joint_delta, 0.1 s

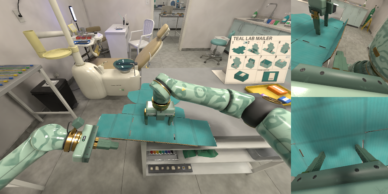R joints 85 22 -80 101 -145 118 38, 471 -57 865, 0 0 -100, -2 -100 0, 96. L joints 11 51 -18 131 -99 67 -73, 352 115 889, 5 -91 -41, -100 -6 1, 0. Torso joints 254. Base. Head 0 43. Camera 184 0 1294, 73 0 -68, 0 -100 0

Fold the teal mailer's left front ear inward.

R498498492497499499494501 L507503496497500506497515 B500500500
